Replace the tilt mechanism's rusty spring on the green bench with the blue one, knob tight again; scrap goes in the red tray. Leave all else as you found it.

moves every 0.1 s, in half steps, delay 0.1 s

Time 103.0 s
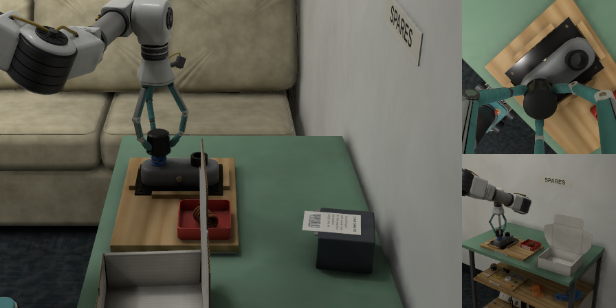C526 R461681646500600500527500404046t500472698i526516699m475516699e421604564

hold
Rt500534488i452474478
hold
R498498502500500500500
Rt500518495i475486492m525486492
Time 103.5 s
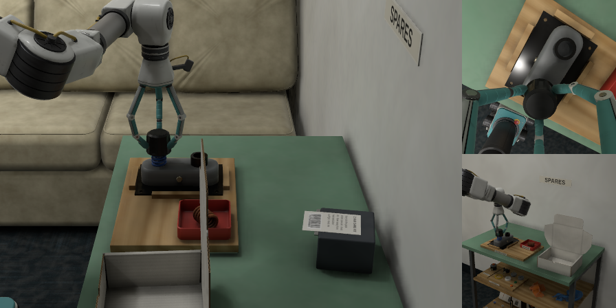C526 R462681646500600500502500400046t500472698i526516699m474515699e420606564

R498498502500496500500t500501500i500500501m500500501
R498498502500494500500t500499500i501500500m499500500
R498498500500490500500t500499500i501501500m499501500
R496500500502482500500t500499500i501500500m499501500
R496500500502468500500t500498500i502501500m499501500
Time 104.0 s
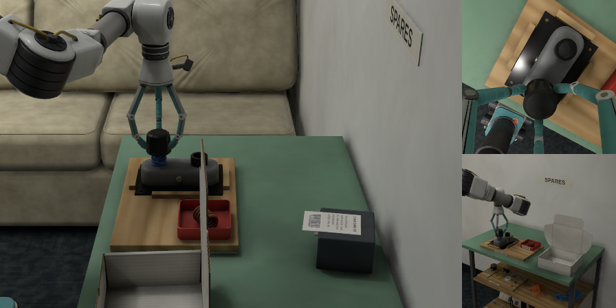C526 R462681646500600500506500400052t500469698i528518699m471516699e420606565

R496498502500440500500t500494500i505502500m496503500
R496498502500404500500t500492501i506502500e512472494
R498498502500376500500t500495501i503500500
R498498500500358500500
R496498500500354500500e514462492
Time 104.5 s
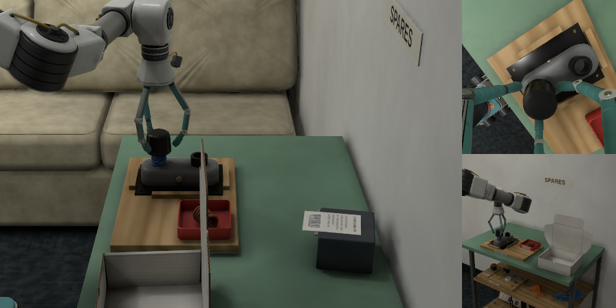C526 R461681646500600500557500418064t500461699i533520699m467519699e421603564

R498496500500350500500
R498498500500352500500
R498498500500350500500e512464496
R498498500500350500500
R498496500500350500500
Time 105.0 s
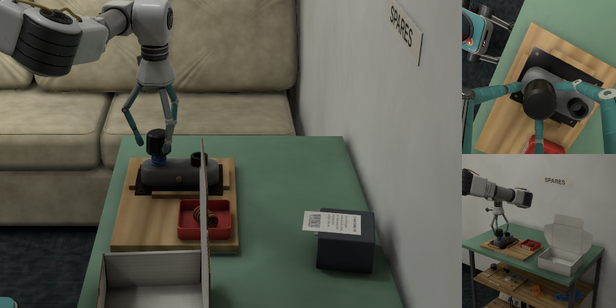C526 R461681645500600500600500508063t500462699i533519699m467519699e424596563

R500496500500352500500
R498498500500352500500e510470500
R500498502500350500500
R500498502500350500500
R500498502500350500500
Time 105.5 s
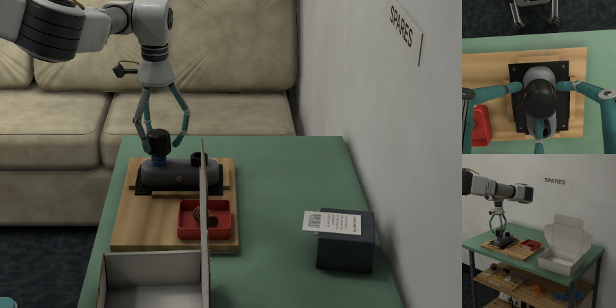C526 R462681645500600500544500590063t500462699i533519699m467519699e426589563

R498498502500352500500e510472506
R498496502500352500500
R498496502500350500500
R500498502500350500500
R500498502500350500500e508476508
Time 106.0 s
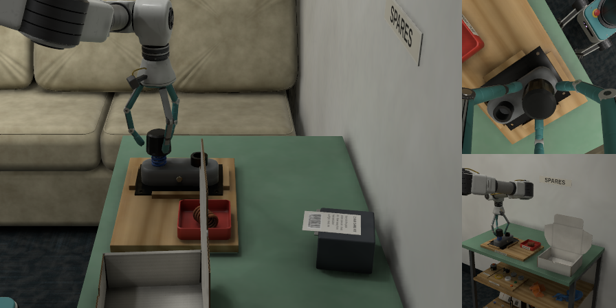C526 R462681645500600500444500583063t500462699i533519699m467519699e428584564

R498498502500350500500
R498498504500350498500
R496498504500350498500
R498498502500352498500e506478506
R498496504500352500500
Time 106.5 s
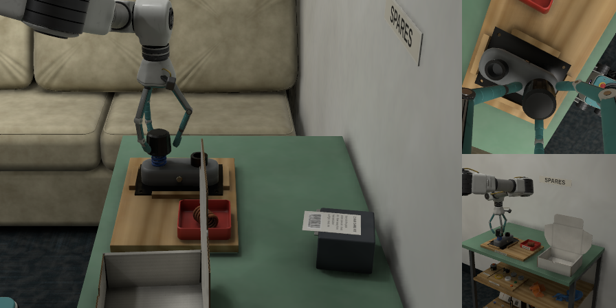C526 R462681646500600500400500494063t500462699i533519699m467519699e429580565

R498498502500352500500
R498498504500364500500t500505500i496497500m504497500
R496498502500390500500t500510500i491495500m509495500
R496498502500424500500t500509499i489493498m511493498e502486502
R498498502500454500500t500521494i472484491m528484491
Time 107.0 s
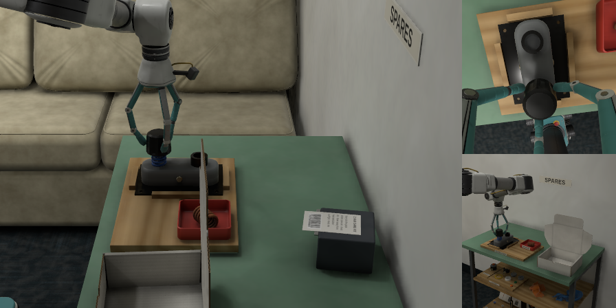C526 R462681646500600500445500416052t500468699i529517699m471516699e430576566

R498498502t500534488i457474481m544476481
R498498502500494500500t500537486i453472478m547474478
R498498502500526500500t500535487i454471478
R498498500500570498500m547475478
R498498500500608498500t500534488
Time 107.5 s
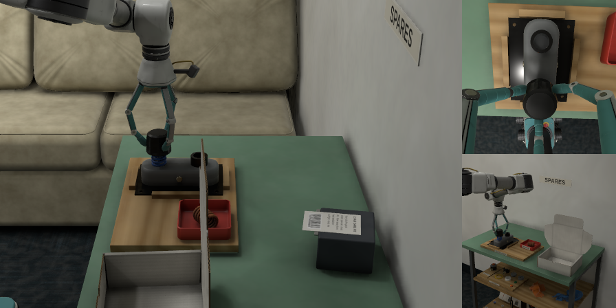C526 R462681646500600500452500413046t500472698i526516698m474515698e430575567

R498498500500630498500m546474478
R498498500500638500500e496516494
R498498500500640500500
R498498500500640500500
R498498500500640498500
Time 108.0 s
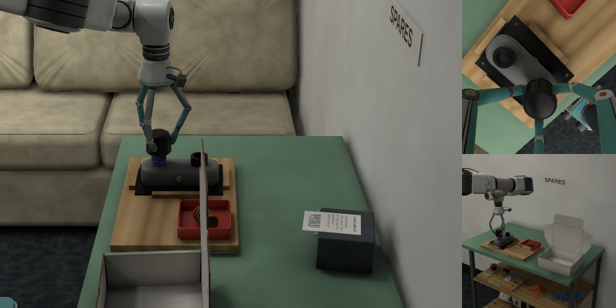C526 R462681646500600500401500483046t500472698i527516698m474515698e429578566

R496498498500640498500
R496498498500640498500e494520492
R496498500500640500500
R496498500500640500500
R496498500500640500500
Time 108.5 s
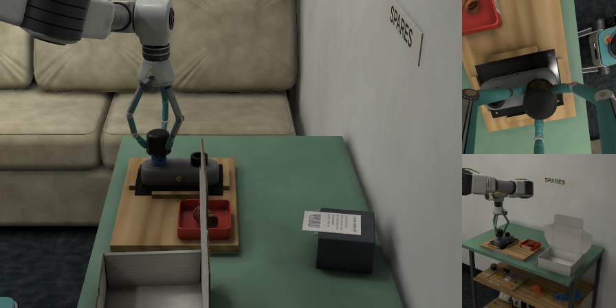C526 R462681645500600500431500572046t500472698i527516698m474515698e428582564

R494498500500640500500e494522494
R494498502498640500500
R494498502498640500500
R494498502498640500500
R494498502500640500500e492524498
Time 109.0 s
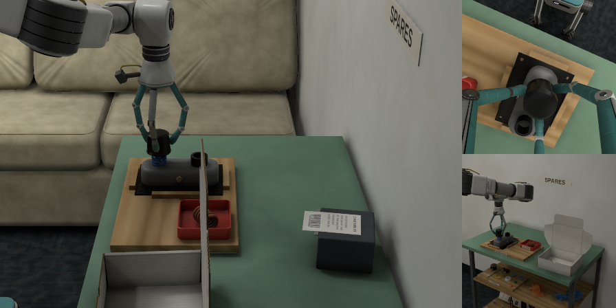C526 R462682645500600500521500598046t500472698i527516698m474515698e427587563

R494498504500642500500
R496498504500642500500
R496498506498642500500
R496498506498640500500i452475478m544472479e492528504
R496498506498634500500
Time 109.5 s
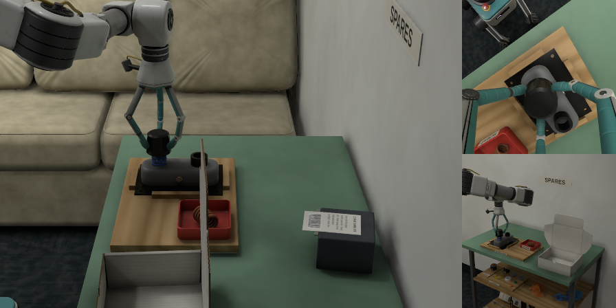C526 R462682645500600500593500537047t500472698i529513698m477518698e425593562

R496498506500622500500i449478478m540469480
R498498508500604500500i448479478
R498498508500586500500i446482478m537466480e494516504
R500498510500562500500i443485477m533464480
R500498512500538500500i441489477m530460480
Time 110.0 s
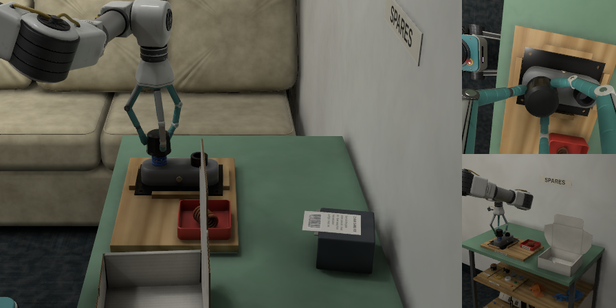C526 R461682645500600500593500464047t500472698i534509698m482521698e423598562

hold
Rt501534488i440490476m531456479
Rt501533488i443492477m533454478
R498498502t501533489i443494478m533452478
Rt501525492i455490484m531465484
R498498500500502500500t500509498i485497497m510488497
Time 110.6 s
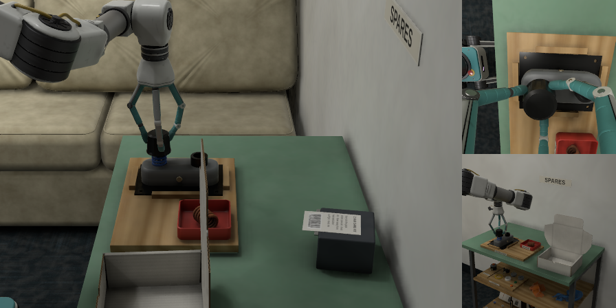C526 R461682646500600500590500456047t500472697i529508698m478523698e423598563

Rt500499500i501500500m500501500
R498498502500500500500t500499500i501501500m499501500
R498498502500498500500t500499500i501502500m498500500
R498498502500496500500t500498500i501502500m498500500
R498492500500494500500t500494500i504505500m494500500
R498466500t500487501i508511501m485501501
R498436500t500487501i508511501m485500501
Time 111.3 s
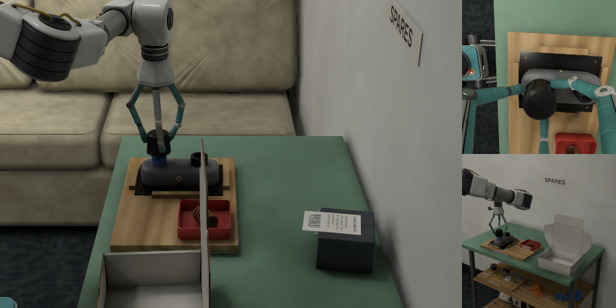C526 R461681646500600500590500457056t500467698i533511698m475525698e423598563

R496410502502500496500t500492501i505508501m490499501
R490402500502500492500t500497501i501504500
R478406494506500484500m499499500e497464450
R464416485513500474500e486472430
R454434479517500466500
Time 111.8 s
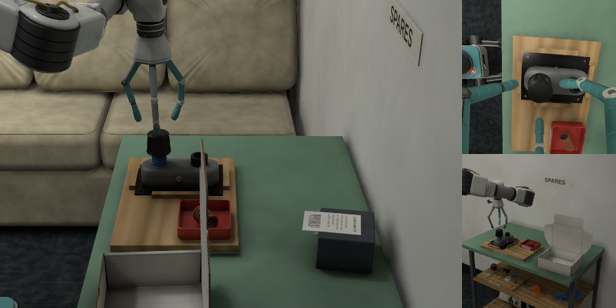C526 R461666645504600502591497458079t500454699i540523699m460524699e424592559

R448450477519500462500
R448462479519500460500
R448468481519500460500
R448472481519500460500
R450472481517500462500
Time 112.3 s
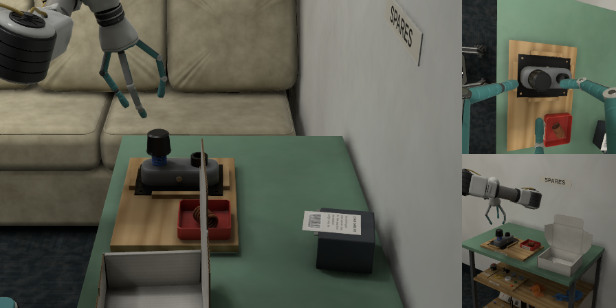C526 R453655642529595514588479457079t500454699i540523699m460524699e417592542

R464478487513500472500
hold
hold
hold
hold
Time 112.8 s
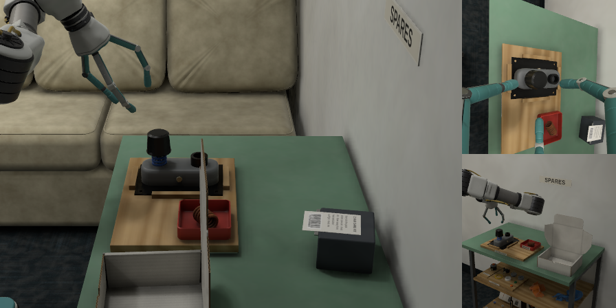C526 R448651639545587521583468454079t500454699i540523699m460524699e410596534

hold
hold
hold
R496498502
hold
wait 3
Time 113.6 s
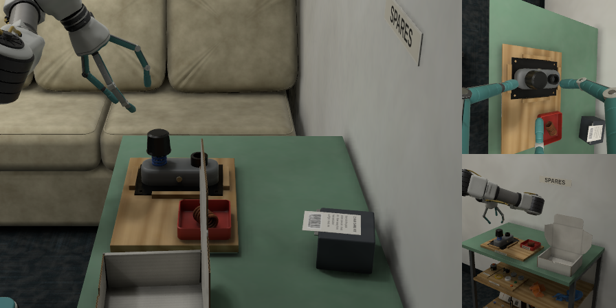C526 R448651639545587521583468455079t500454699i540523699m460524699e410596534

hold
hold
hold
hold
hold
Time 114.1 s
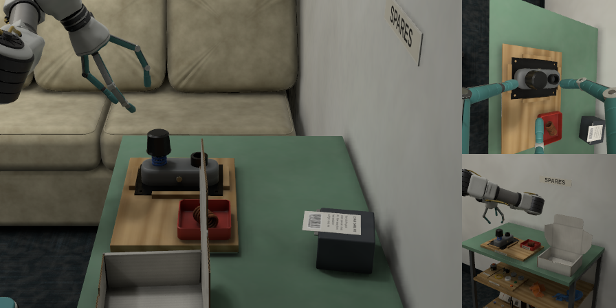C526 R448651639545587521583468455079t500454699i540523699m460524699e410596534

hold
hold
hold
hold
hold
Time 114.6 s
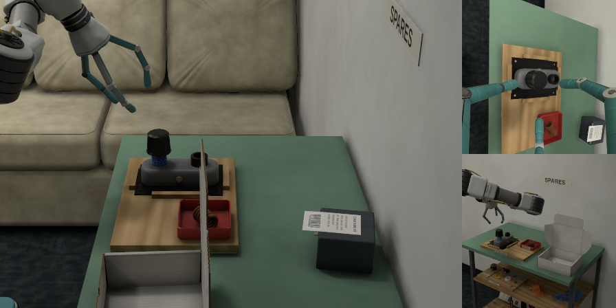C526 R448651639545587521583468455079t500454699i540523699m460524699e410596534

done
